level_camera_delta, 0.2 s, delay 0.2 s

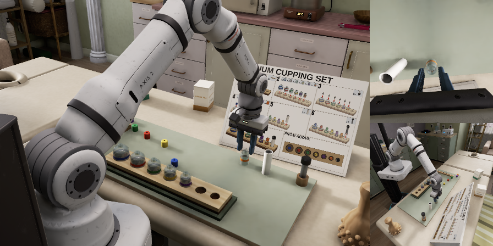R 198 623 964, 0 100 0, -83 0 55, 30. Base. Camera 698, 0 48 88, 100 -1 0

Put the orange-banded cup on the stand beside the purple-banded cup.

R500503500500500500480 B500500500
